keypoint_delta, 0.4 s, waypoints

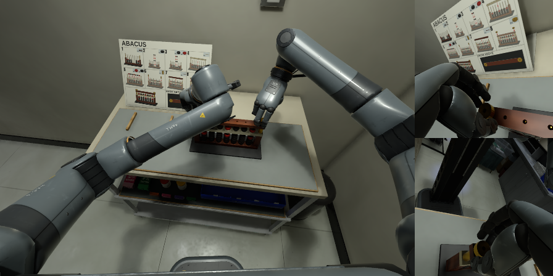R 198 453 433, 0 100 1, -63 1 -78, 29, tips 17 24 124, 26 69 124, 6 69 125, -13 40 67. L -39 452 465, 0 100 1, 55 1 -83, 29, tips 17 -24 124, 26 -70 125, 6 -69 125, -13 -40 66. Camera 634, 0 79 62, 100 0 0

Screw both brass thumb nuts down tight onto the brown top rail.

R500501499492499489508499512t500507500i500494500m500494500r500500500 L500500500492500512509501490t500494500i499509500m500506500r500499499
